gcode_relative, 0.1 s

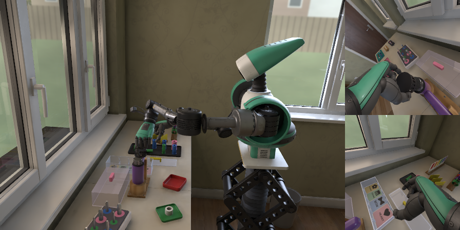R 541 -187 935, 39 32 -86, 63 -78 0, 42, tips 15 8 124, 15 85 125, 6 44 74, -10 40 66, -21 39 59. L 546 97 989, 0 -1 -100, -20 -98 0, 34, tips 15 -14 124, 14 -80 125, 6 -45 63, -10 -43 56, -22 -42 51. Base. Camera 274 1236 1563, 11 -94 -32, -99 -13 4

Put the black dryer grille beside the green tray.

T1 G91 G1 X0.0 Y0.0 Z0.0 A0.0 B0.0 C0.0 S41.5
T2 G91 G1 X-10.7 Y3.7 Z-2.3 A0.0 B-0.1 C-3.7 S19.0
